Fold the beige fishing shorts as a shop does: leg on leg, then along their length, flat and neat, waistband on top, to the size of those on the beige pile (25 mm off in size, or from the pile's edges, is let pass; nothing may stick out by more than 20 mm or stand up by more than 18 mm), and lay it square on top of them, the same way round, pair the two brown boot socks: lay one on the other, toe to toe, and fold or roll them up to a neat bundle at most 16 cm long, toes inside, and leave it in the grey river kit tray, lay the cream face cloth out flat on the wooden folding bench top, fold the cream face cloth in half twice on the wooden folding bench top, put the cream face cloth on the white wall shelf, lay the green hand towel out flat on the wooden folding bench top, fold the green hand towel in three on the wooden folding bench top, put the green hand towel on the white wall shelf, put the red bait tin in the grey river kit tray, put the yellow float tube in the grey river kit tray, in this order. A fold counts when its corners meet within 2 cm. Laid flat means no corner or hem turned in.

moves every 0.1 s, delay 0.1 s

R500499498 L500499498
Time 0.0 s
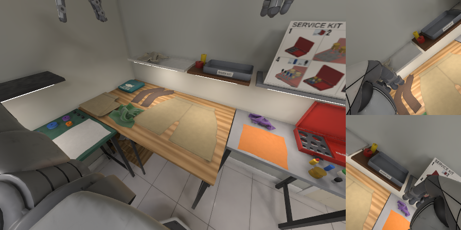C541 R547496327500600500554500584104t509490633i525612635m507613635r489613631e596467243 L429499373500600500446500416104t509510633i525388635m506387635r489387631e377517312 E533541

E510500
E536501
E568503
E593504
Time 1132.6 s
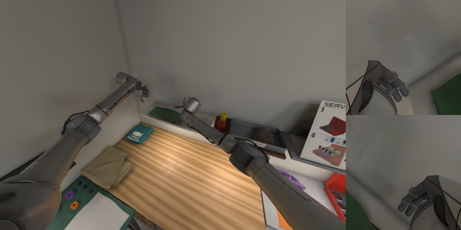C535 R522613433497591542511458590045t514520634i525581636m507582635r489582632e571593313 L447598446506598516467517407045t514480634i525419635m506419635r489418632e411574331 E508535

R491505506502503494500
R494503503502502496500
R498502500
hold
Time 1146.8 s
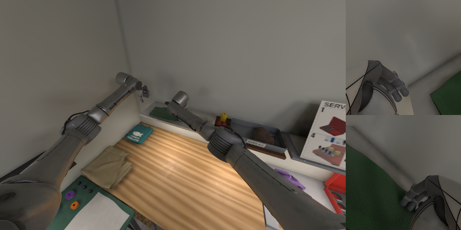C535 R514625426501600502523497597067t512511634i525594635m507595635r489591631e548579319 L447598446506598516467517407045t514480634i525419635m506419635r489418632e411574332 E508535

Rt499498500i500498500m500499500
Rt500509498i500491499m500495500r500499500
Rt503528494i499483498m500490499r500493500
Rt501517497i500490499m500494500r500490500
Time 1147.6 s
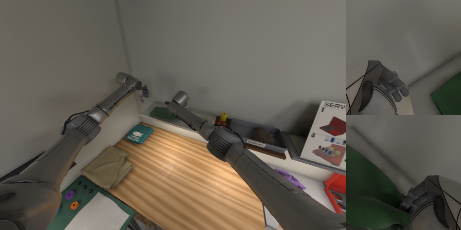C535 R514625426501600503523497597025t516536632i524574634m507581635r489577631e547579319 L447598446506598516467517407045t514480634i525419635m506419635r489418632e411574332 E508535

Rm500499500r500497500
Ri500499500m500498500r500497500
Ri501500500
R501499497502500499500t500499500m500499500
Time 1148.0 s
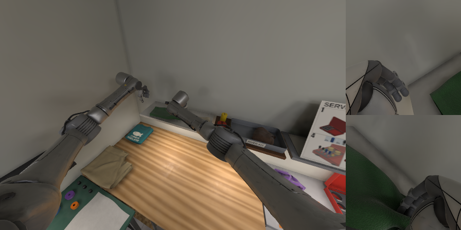C535 R514625426501600503523497597028t516532634i524573635m507580635r489573631e547579319 L447598446506598516467517407045t514480634i525419635m506419635r489418632e411574332 E508535

R501499496505500499500i500501500
R501499495507500499500t500499500
R501499496507500498500t500499500
R501499496507500498500
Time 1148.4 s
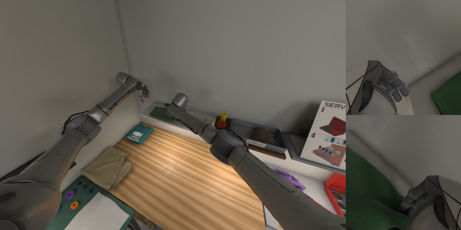C535 R514624426503599511523488597029t515531634i525574635m507579635r489572631e552584318 L447598446506599516467517407045t514480634i525419635m506419635r489418632e411574332 E508535

R500498496507500499500
R501499496507500499500
R501499497507500499500
R501499497507500498500t499495500i500501500m500497500r500503500
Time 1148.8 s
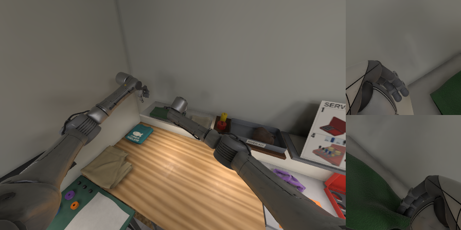C535 R514624426505598520523479595030t515531634i525574635m507579635r489572631e555587316 L447598446506598516467517407045t514480634i525419635m506419635r489418632e411574331 E508535

R501498497507500498500t499491500i500505500m500500501r500508500
R501499497507500499500t498489500i500508500m500504500r500511500
R500499496507499499500t498487500i500510500m500509500r500511500
R500499497505499499500t498485500i500511500m500510500r500511500e502501500
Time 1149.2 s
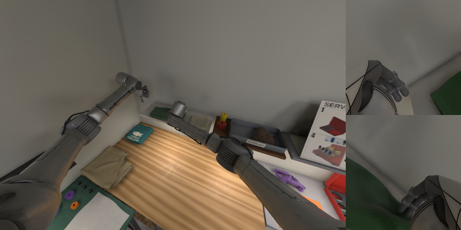C535 R514624426507595530522469592042t514523634i525581635m507581635r489581631e557591315 L447598446506598516467517407045t514480634i525419635m506419635r489418632e411574332 E508535

Rt497483500i500509500m500509500r500509500
Rt497484500
Rt498486499
R502502498t498487499
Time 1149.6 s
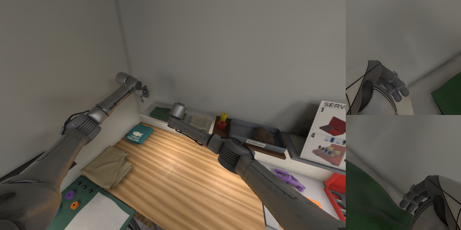C535 R514623426508594533521466592063t512512634i525591635m507591635r489592631e559592315 L447598446506598516467517407045t514480634i525419635m506419635r489418632e411574332 E508535

hold
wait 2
R502502498t499491500
R502501498
R502500498t499492500
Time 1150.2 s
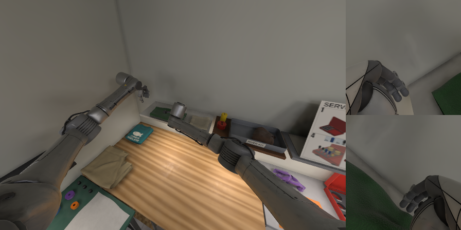C535 R514623426508594533521466592067t512508634i525591635m507591635r489592631e559592315 L447598446506598516467517407045t514480634i525419635m506419635r489418632e412574332 E508535

R502500498t499493500
hold
Rt499496500
Rt500497500
Rt500498500
Rt500498500
R501501498498500500500t500499500
R501502499496500501500
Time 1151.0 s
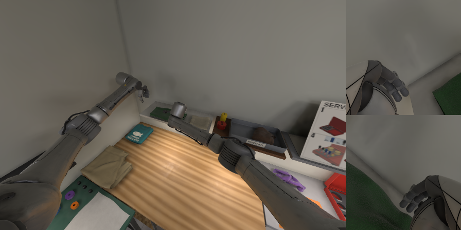C535 R514622426508594533521466592069t511507634i525591635m507591635r489592631e559592315 L447598446506598516467517407045t514480634i525419635m506419635r489418632e411574332 E508535

R502502500495500502500t500499499
R502502500494500502500t500500499
R502502500494501501500
R502501500495500501500
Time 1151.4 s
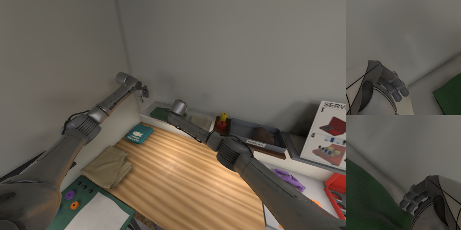C535 R514623426506596526522474594067t512508633i525591635m507591635r489592631e557589316 L447598446506598516467517407045t514480634i525419635m506419635r489418632e411574332 E508535

R502501500495500501500t500501501
R502501499495500501500
R502501499495500501500t500502501
R501502500495500502500
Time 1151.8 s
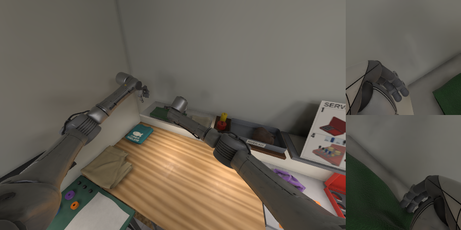C535 R514624427505598517522482596067t512508634i525591635m507591635r489592631e554586317 L447598446506598516467517407045t514480634i525419635m506419635r489418632e411574332 E508535

R501502500495500502500
R501501499495500501500t500502500
hold
Rm500501500
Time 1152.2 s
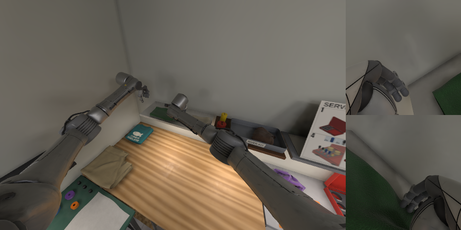C535 R514625427502600509523491597066t512509634i525591635m507591635r489592631e550582318 L447598446506598516467517407045t514480634i525419635m506419635r489418632e411574332 E508535

R502500498
hold
Ri500501501
Ri500509500m500511500r500511500
Ri500509500m500512500r500512500
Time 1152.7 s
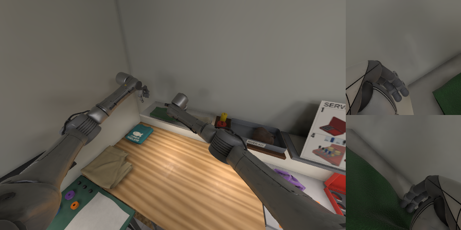C535 R514625427502600508523491597066t512510634i525592636m507592635r489592631e549582318 L447598446506598516467517407045t514480634i525419635m506419635r489418632e412574332 E508535

Ri500510500
Rt500501500
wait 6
Ri500501501m500510500r500509500
Ri500505500m500513500r500511499
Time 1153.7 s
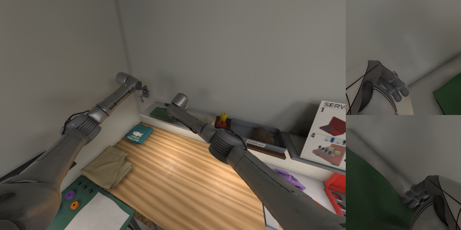C535 R514625427502600508523491597077t512510634i525603636m507602635r489604631e549582318 L447598446506598516467517407045t514480634i525419635m506419635r489418632e412574332 E508535

Ri500506499m500512499r500510499
Ri500509498m500508500r500507499
hold
Ri500506498
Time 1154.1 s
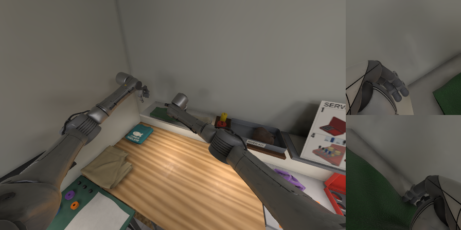C535 R514625427502600508523491597088t512510634i525610635m507616635r489616631e549582318 L447598446506598516467517407045t514480634i525419635m506419635r489418632e412574332 E508535

Ri500504499
hold
hold
Rt500501500
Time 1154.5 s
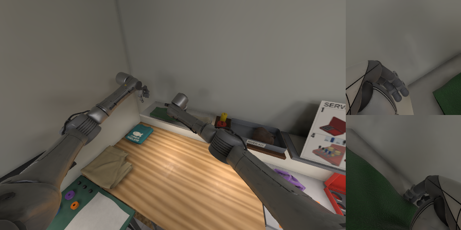C535 R514625427502600508523492597091t512510634i525616633m507619635r489618630e549582318 L447598446506598516467517407045t514480634i525419635m506419635r489418632e412574332 E508535

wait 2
R501498497
R501495497502500500500
R501493496
R501491495503500500500
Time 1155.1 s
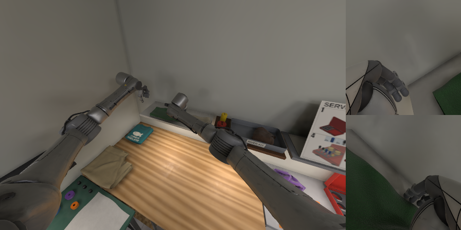C535 R514624427502600509523491597091t512511634i525617633m507619635r489618630e550582318 L447598446506598516467517407045t514480634i525419635m506419635r489418632e412574332 E508535

R500490495503500499500
R500490496503500499500
R500490497
R501490497502500500500
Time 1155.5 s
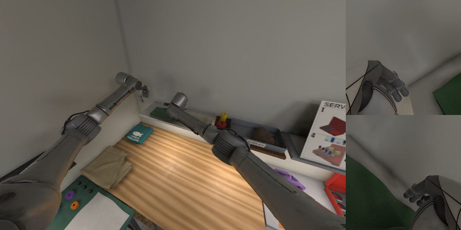C535 R514621426503599513523486596091t512511634i525617633m507619635r489618630e553583318 L447598446506599516467517407045t514480634i525419635m506419635r489418632e411574331 E508535

R501489497502500500500
R501490496502500500500
R501492497
R501494497501500499500
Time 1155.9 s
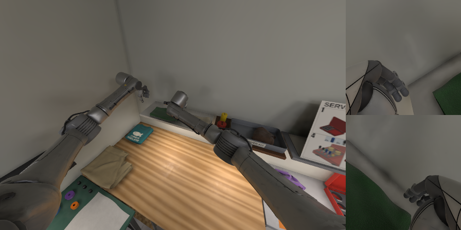C535 R514617426504599516523484596091t512511634i525617633m507619635r489618630e555583318 L447598446506599516467517407045t514480634i525419635m506419635r489418632e411574331 E508535

hold
hold
hold
hold
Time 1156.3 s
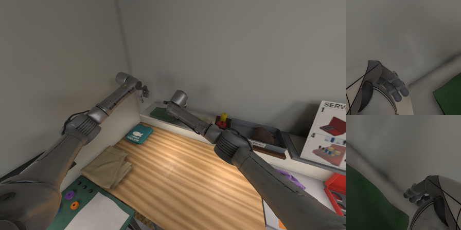C535 R514616426505599517523483596091t512511634i525617633m507619635r489618630e555583318 L447598446506599516467517407045t514480634i525419635m506419635r489418632e411574331 E508535

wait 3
R502498497
hold
hold
R501499498
Rt502509500i500491503m500492500r500493501
R504497497501499502500i500487503m500489500r500490501
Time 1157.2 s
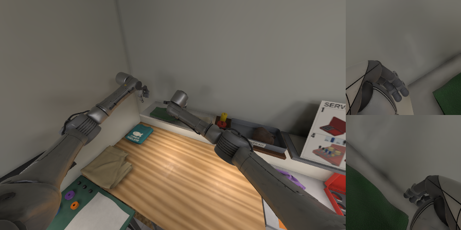C535 R514616426505599517523483596091t512511634i525617633m507619635r489618630e555583318 L447598446506598516467517407045t514480634i525419635m506419635r489418632e411574331 E508535

R508496495501498504500i500486502m500487500r500488501
R514494494502497506500i500488500m500489500r500489500
R518493493502496507500i500490499m500489500r500489500e527507497
R520493492502496507500i500490500m500489500r500489500e529507496
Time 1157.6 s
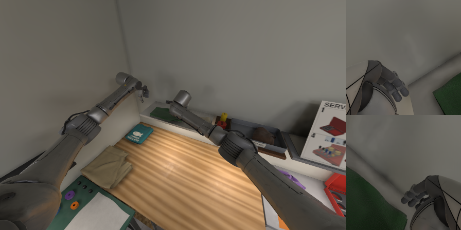C535 R516614425499598518521482596067t514520634i525601636m507604635r489605631e561586317 L447598446506598516467517407045t514480634i525419635m506419635r489418632e412574331 E508535

R520493492502496507500i500490500m500489500r500490500
R519493493503496508500i500490500m500489500r500490500
R518494493503495508500i500490500m500489500r500490500
R519495493502495508500i500495500m500495500r500495500
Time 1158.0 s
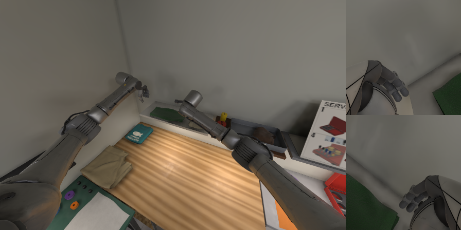C535 R524611422486596522517480597051t514520634i525586635m507588635r489589631e577591313 L447598446506599516467517407045t514480634i525419635m506419635r489418632e411574332 E508535

R519495494502496508500i500497500m500495500r500495500
R519495494502495508500t500503500i500498500m500499500r500496500
R520496494502495508500t501514497i500492498m500496499
R520496494502495508500t500499500i500499500m500499500
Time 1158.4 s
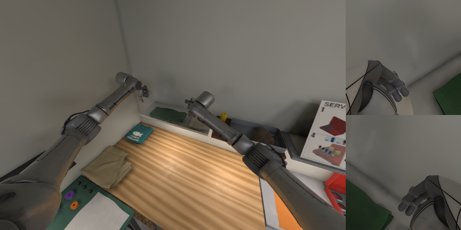C535 R530609420475594524513479597046t514521634i525582635m507583635r489583631e584594310 L447598446506598516467517407045t514480634i525419635m506419635r489418632e411574332 E508535

R520496495502495509500t499496500m500499500
R520496495502495509500i500504501
R520497495502495508500
R517498496502496507500
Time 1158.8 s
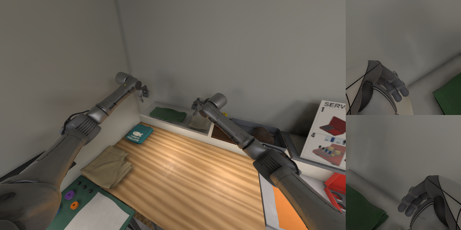C535 R538608419462589524508477597044t514521634i525580635m507581635r489582631e593597305 L447598446506598516467517407045t514480634i525419635m506419635r489418632e411574332 E508535

R512498497501497506500
R506498497
hold
hold
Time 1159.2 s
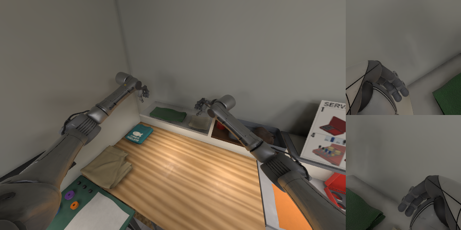C535 R542607418454586524506476597045t514520634i525581635m507581635r489582631e598598303 L447598446506599516467517407045t514480634i525419635m506419635r489418632e411574332 E508535

hold
hold
R500500499
hold
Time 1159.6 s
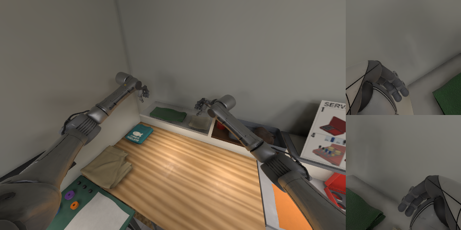C535 R543607418454586524506476597045t514520634i525581635m507581635r489582631e598598303 L447598446506598516467517407045t514480634i525419635m506419635r489418632e411574332 E508535

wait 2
Rt500499500i500502500
Rt499493502i500509502m500505501r500494498
Rt497482502i501518502m500515502r499479486
Rt496475500i501526500m500525501r500462462
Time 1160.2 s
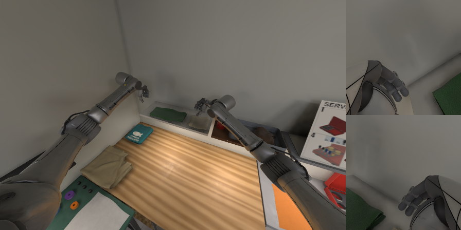C535 R542608418454586524506476597061t512512636i525591637m507588636r488573627e598598303 L447598446506599516467517407045t514480634i525419635m506419635r489418632e411574332 E508535

Rt497478497i500518498m500525499r500469452
Rt498487497i500512497r501487461
Rr501500478
Rr501501491
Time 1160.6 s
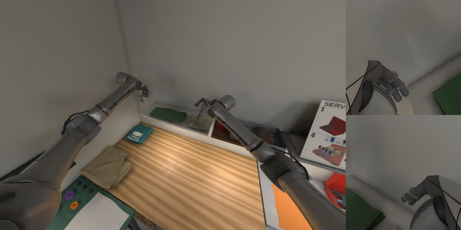C535 R542608418454586524506476597102t509491633i525607637m507612635r489543578e598598303 L447598446506599516467517407045t514480634i525419635m506419635r489418632e411574332 E508535

Rr500500496
R503498497500499499500t501506501i500501499m500496500 L501498495
R507496494500498496500t502510501i500498499m500493500r500500499 L501497491500499500500
R512494491499497493500t502512501i500495499m500490500e511486502 L501496486501499500500
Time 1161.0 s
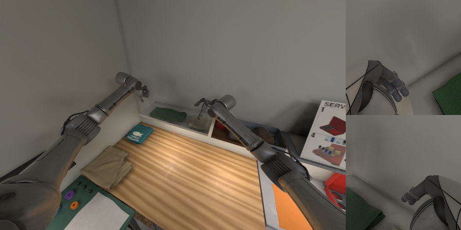C535 R543608418455586523505476597099t509494634i525607637m507610635r489544572e598598302 L447598445506599516467517407045t514480634i525419635m506419635r489418632e411574331 E508535

R516492488498496490500t502511500i500494499m500490500 L502495480501499500500
R520492486497495488500t502509500i501493499m500489500 L502495476501498500500
R520493486497494488500t501504500i501491500m500495500 L504496475
R520494487497494488500t500503500i500496500m500495500 L504496475500498499500
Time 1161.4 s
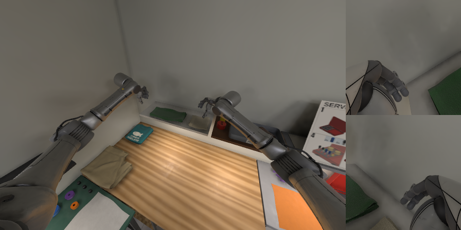C535 R551606413468593518495479598074t511507634i526598635m507597635r489544572e605592302 L447596437505598518470519407045t514480634i525419635m506419635r489418632e404579328 E508535

R519495488497495488500i500496500m500497500 L505497476500498499500
R518496489497495487500t500510500i499497500m500495500r500500499 L505498475500498500500
R517496489497494487500t500501500i500499500m500499500r500499500 L506498475501498500500
R517497489497495488500i500499500r500499500 L506498474
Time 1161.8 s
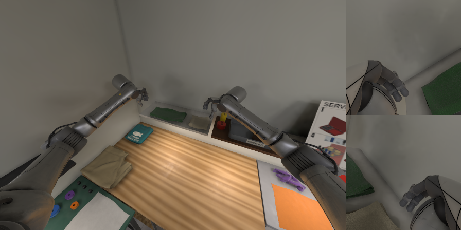C535 R559604408484598513484485598064t512513634i525593635m507592635r489544571e611586301 L449595427505598519473520406045t514480634i525419635m506419635r489418632e398583323 E508535

R517498489498495488500r500500501 L507499474500499499500
R516499489499495489500r500501500 L507499474500499499500
R516501490500495489500 L508500474501499500500
R515503491500495489500 L509501473501499500500e493507492
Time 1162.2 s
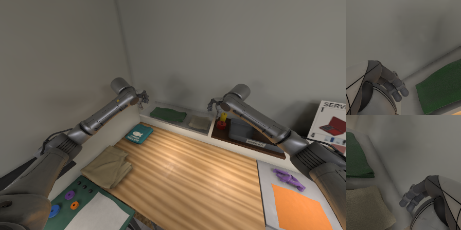C535 R567604404500599510475490596067t512510634i526593635m507593635r489544572e615581300 L452595417506598521475522406045t514480634i525419635m506419635r489418632e394588318 E508535

R515504491500495489500 L509501472501498500500
R515504491500495490500 L510501472
R515505491501495490500 L511502472500499500500
R514507492501495489500 L512502472501499500500
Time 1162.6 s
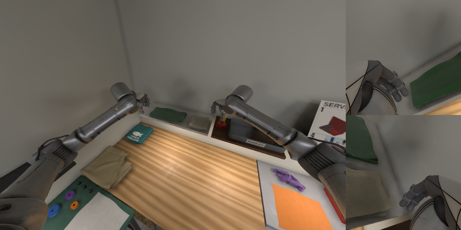C535 R574606401515598511467494594067t512510634i526593635m507593635r489544571e619579298 L456596406505597523477524406045t514480634i525419635m506419635r489418632e390592314 E508535

R513509492500495489500 L513503471501499499500
R512507494500496490500 L511503475
R509506495500496493500 L509503480500499500500
R505503496501497496500 L506501487
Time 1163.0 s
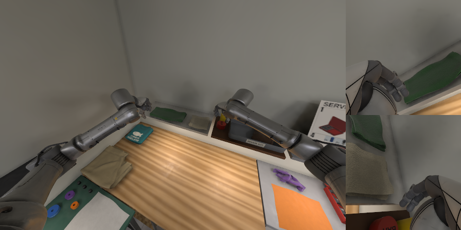C535 R579609399529595513460499592067t512510634i526593635m507593635r489544571e622579296 L460597395506597525479526406045t514480634i525419635m506419635r489418632e389596311 E508535

R502501498500499498500
hold
hold
hold
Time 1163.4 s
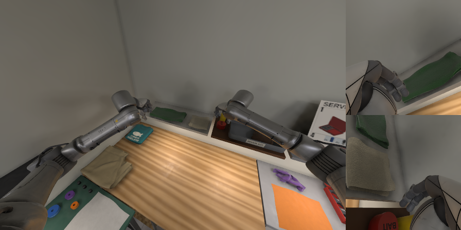C535 R581610399531594514458501591067t512510634i526593635m507593635r489544571e622579295 L461598393505597525479526406045t514480634i525419635m506419635r489418632e389597310 E508535

L500499498
hold
L499499497
hold
hold
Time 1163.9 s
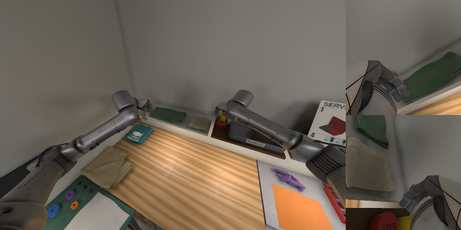C535 R580610399531594514458501591067t512510634i526593635m507593635r489544571e622579295 L461598393505597525479526406045t514480634i525419635m506419635r489418632e389597310 E508535

hold
R500501499501500499500t500497500i500502500m500502500
R501504500501499499500
R502508501501498499500
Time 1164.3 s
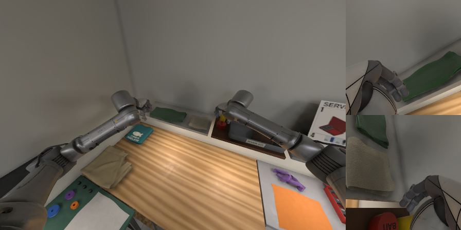C535 R580611399532594515458500591069t512508634i526593635m507594635r489544571e622579295 L461598393505597525479526406045t514480634i525419635m506419635r489418632e389597310 E508535

R503510502501498498500
R503511502501498498500
R503510502501498498500
R502509502501498498500
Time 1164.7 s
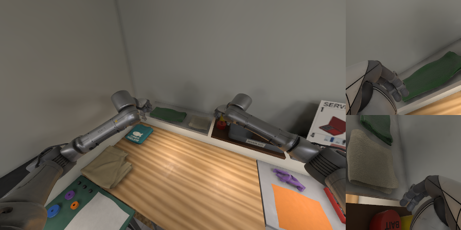C535 R582615400534593516455500589072t511507634i526594635m507595635r489544571e622581295 L461598393505597525479526406045t514480634i525419635m506419635r489418632e389597310 E508535

R501506501501498499500
hold
R501500499
hold
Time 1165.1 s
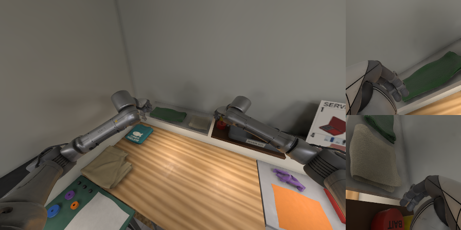C535 R582618401535592518453500589072t511507634i526594635m507595635r489544571e622582295 L461598393505597525479526406045t514480634i525419635m506419635r489418632e389597310 E508535

hold
R500500499
R500502499
R500505499
R500507498
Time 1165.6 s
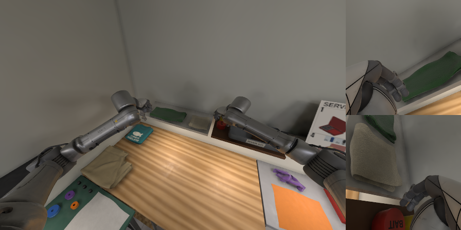C535 R582619401534592518453500589072t511507634i526594635m507595635r489544571e621582295 L461598393505597525479526406045t514480634i525419635m506419635r489418632e389597310 E508535

R500508498
R501508499
R501507499
R500507499
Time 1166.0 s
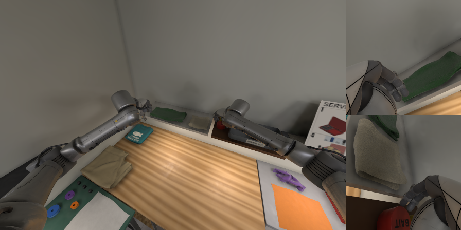C535 R583622401535592518454500589072t511507634i526594635m507595635r489544571e621584294 L461598393505597525479526406045t514480634i525419635m506419635r489418632e389597310 E508535

R499506499
R500504499e498499502
hold
hold
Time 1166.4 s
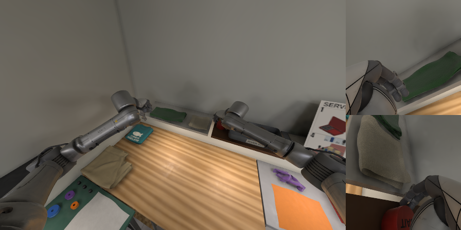C535 R583625402535592518454500589072t511507634i526594635m507595635r489544571e621585294 L461598393505597525479526406045t514480634i525419635m506419635r489418632e389597310 E508535

hold
Rt501503500i500497500m500496500
Rt501507500i500493500m500493500
Rt502510500i500490500m500490500
Rt502511500i500489500m500490500
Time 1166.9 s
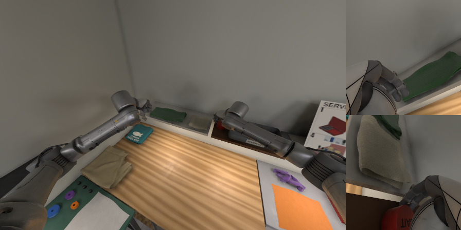C535 R583625402534592518454500589062t512512634i526589635m507590635r489544571e621585294 L461598393505597525479526406045t514480634i525419635m506419635r489418632e389597310 E508535

Rt500501500i500499500m500499500
Rt500505500i500498500m500498500r500500499
Rt501512498i499495499m500496498r500500497
Rt501517498i499492499m500492498
Rt501515498i499492499r500500497
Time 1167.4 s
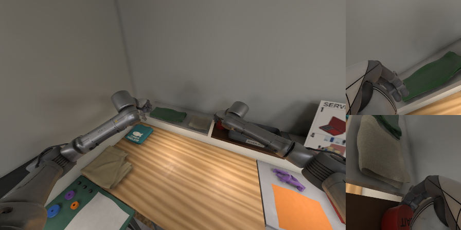C535 R583625402535592518454500589051t513517634i526585635m507584635r489544570e621585294 L461598393505597525479526406045t514480634i525419635m506419635r489418632e389597310 E508535

Rt501517498i499489499m500491499r500500497
Rt501517498r500500497
Rt501517497r500500497
Rt501517497m500492498r500501497
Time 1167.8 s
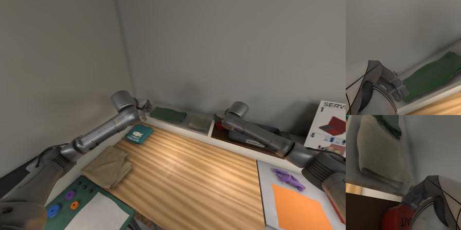C535 R583625402534592518454500589050t513518634i526584636m507583635r489544566e621585294 L461598393505597525479526406045t514480634i525419635m506419635r489418632e389597310 E508535

Rt501518497r500501497
Rt501517497r500501497
Rt501517497
Rt501517497r500501498
